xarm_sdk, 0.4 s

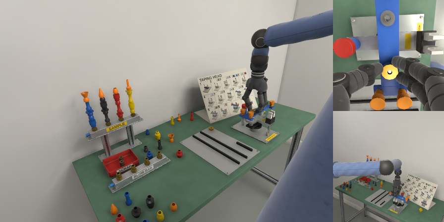R 747 -498 1009, -1 0 -100, -99 -13 1, 18, tips 0 -21 176, 15 15 177, -15 24 178. Base. Camera 40 272 1495, 84 -32 -44, -39 -92 -7
arm.set_servo_cartesian([747.2, -497.9, 1009.1, 179.5, -0.1, -82.7])
arm.set_gripper_position(100)
arm.move_thumb(0.0, -20.9, 176.0)
arm.move_index(15.2, 14.7, 177.1)
arm.move_middle(-15.2, 24.2, 178.2)
base.move(0.0, 0.0, 0.0)

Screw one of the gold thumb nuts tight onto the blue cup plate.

arm.set_servo_cartesian([747.0, -497.7, 1008.9, 179.5, -0.1, -82.9])
arm.set_gripper_position(217)
arm.move_thumb(0.0, -31.1, 176.0)
arm.move_index(15.2, 30.6, 177.9)
arm.move_middle(-15.2, 31.0, 178.2)
